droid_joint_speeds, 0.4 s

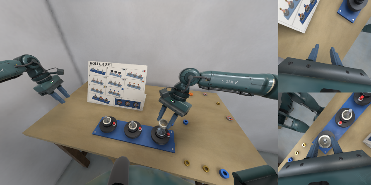R joints 97 60 -97 122 -65 75 -63, 334 -159 143, -22 37 -90, 86 51 0, 40. L joints 101 47 -107 62 -63 84 -83, 564 336 146, -3 -27 -96, -100 9 0, 38. Torso joints 330. Base. Camera 115 -13 490, 78 -12 -61, -16 -99 0

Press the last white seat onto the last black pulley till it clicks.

[-0.02, -0.01, -0.01, -0.01, -0.02, -0.02, 0.00, 0.73, 0.00, 0.00, 0.00, 0.00, 0.00, 0.00, 0.00, 0.66, 0.000, 0.000, 0.000, 0.000]
